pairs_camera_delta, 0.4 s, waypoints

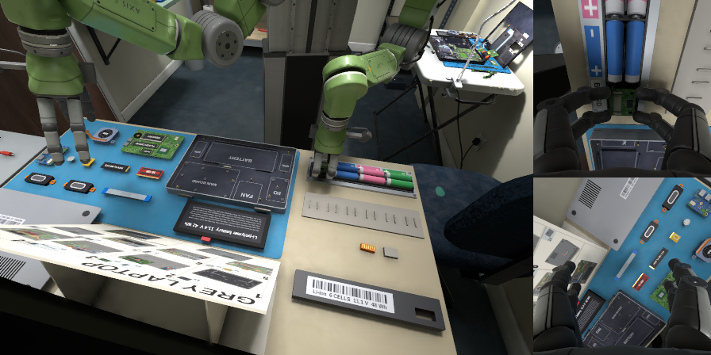R -366 -83 473, -21 76 62, -39 -64 66, 126, tips 18 -74 147, 18 74 147, -18 74 147, -18 -74 147. L 152 -27 673, 0 64 77, -21 75 -63, 30, tips 18 24 130, 18 -22 130, -18 -22 130, -18 23 130. Base. Camera 1337, 1 -64 -76

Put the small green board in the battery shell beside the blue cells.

R: position x=+0 y=+0 z=+0 rotation rx=+0.1 ry=+0.0 rz=+0.0 index index_x=+0 index_y=+0 index_z=+0 | L: position x=+1 y=+4 z=+5 rotation rx=-0.4 ry=-0.5 rz=-0.2 grip=-15 thumb thumb_x=+0 thumb_y=-2 thumb_z=-1 index index_x=+0 index_y=+4 index_z=-2 middle middle_x=+0 middle_y=+5 middle_z=-2 ring ring_x=+0 ring_y=-5 ring_z=-2 | base forward=+0 left=+0 turn_left=+0.0
